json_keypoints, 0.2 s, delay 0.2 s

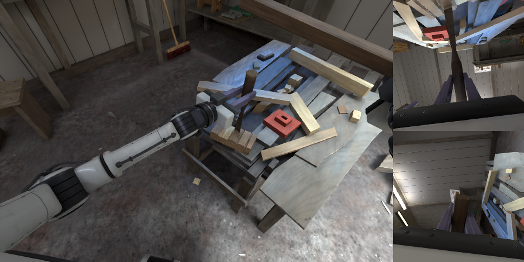R 601 -359 834, 95 -32 0, 7 21 -98, 30. L 665 -63 665, 76 -64 -8, 64 77 0, 32. Base. Head 10 49. Camera 147 13 1047, 64 11 -76, 17 -99 0
{"right": {"points": [486.7, -320.9, 833.9, 598.7, -363.9, 858.6, 602.3, -353.6, 810.0]}, "left": {"points": [573.3, 13.4, 674.4, 681.6, -43.6, 664.7, 648.3, -83.4, 664.8]}, "base": [0.0, 0.0, 0.000], "head": [0.173, 0.858]}

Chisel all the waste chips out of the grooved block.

{"right": {"points": [494.2, -294.2, 825.4, 606.9, -335.8, 844.8, 609.4, -328.0, 805.8]}, "left": {"points": [573.3, 13.5, 674.2, 678.4, -47.3, 664.5, 651.4, -79.5, 664.6]}, "head": [0.173, 0.860]}
